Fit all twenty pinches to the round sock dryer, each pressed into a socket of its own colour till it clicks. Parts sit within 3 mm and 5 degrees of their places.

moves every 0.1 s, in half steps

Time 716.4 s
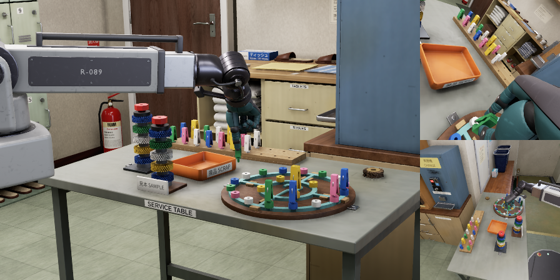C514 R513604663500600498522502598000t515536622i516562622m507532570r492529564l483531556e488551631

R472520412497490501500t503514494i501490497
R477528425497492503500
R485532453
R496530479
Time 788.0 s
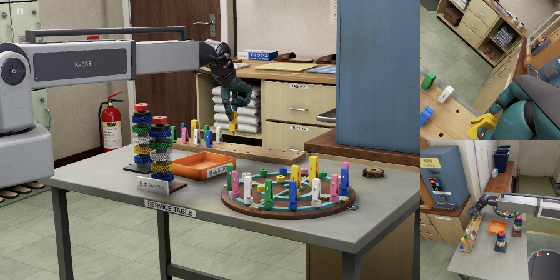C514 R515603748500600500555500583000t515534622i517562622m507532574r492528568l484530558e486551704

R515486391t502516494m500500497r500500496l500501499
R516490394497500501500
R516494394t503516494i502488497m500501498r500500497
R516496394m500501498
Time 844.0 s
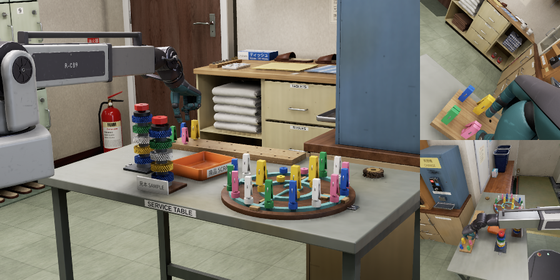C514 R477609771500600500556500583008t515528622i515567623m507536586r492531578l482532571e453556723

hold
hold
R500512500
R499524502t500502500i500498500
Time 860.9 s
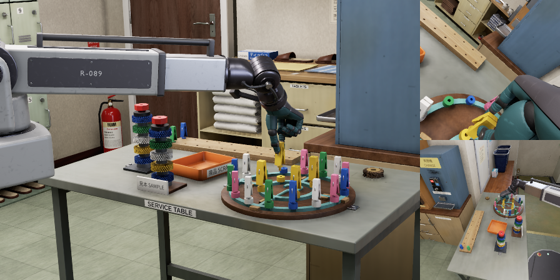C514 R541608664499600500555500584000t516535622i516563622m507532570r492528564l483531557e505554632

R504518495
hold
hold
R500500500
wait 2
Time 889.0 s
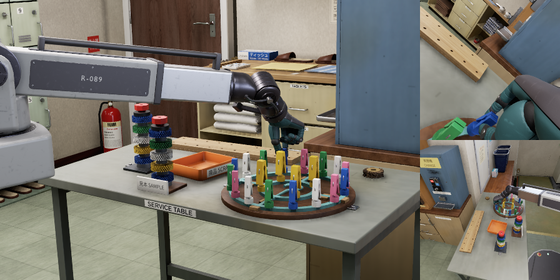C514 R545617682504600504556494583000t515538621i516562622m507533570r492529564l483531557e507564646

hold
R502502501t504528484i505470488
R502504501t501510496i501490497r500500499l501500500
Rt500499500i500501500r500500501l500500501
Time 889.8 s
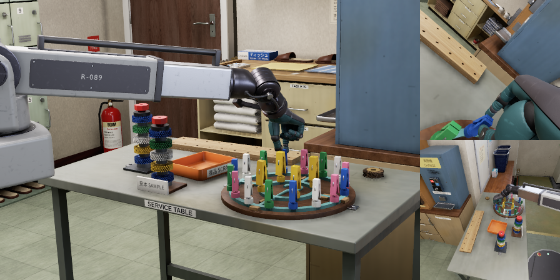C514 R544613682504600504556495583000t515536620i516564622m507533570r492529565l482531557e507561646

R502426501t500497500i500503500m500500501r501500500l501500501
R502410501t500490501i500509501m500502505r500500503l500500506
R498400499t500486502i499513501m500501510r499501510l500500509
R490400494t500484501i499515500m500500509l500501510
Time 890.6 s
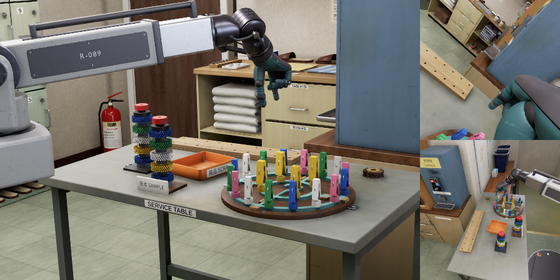C514 R534577677504600504556494583029t515515622i515583623m506536584r492531577l482532568e498531641

R461492479i500498500l500500503
R480500490i500497500m500500502r500500501l500500503
hold
R502500501500500500500
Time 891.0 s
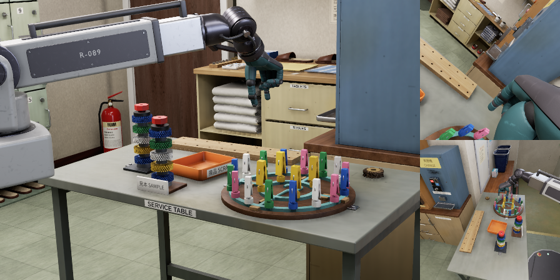C514 R530577675504600504556494583028t515515622i516580623m506536587r492531578l482532570e493531639

hold
hold
hold
hold
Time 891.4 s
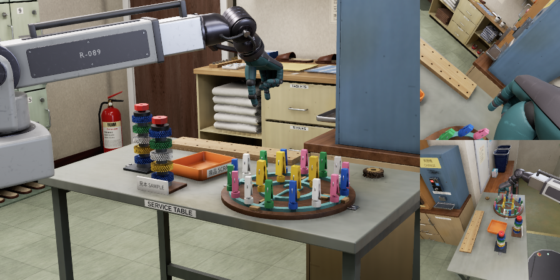C514 R530577675504600504556494583028t515515622i516580623m506536587r492531578l482532570e493531639

hold
hold
hold
hold
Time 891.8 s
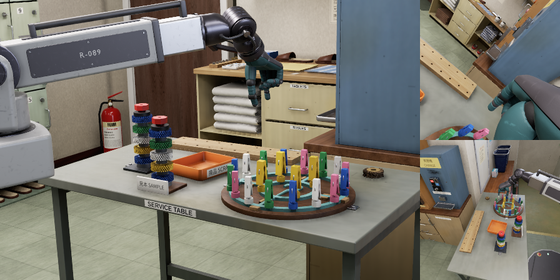C514 R530577675504600504556494583028t515515622i516580623m506536587r492531578l482532570e493531639

done
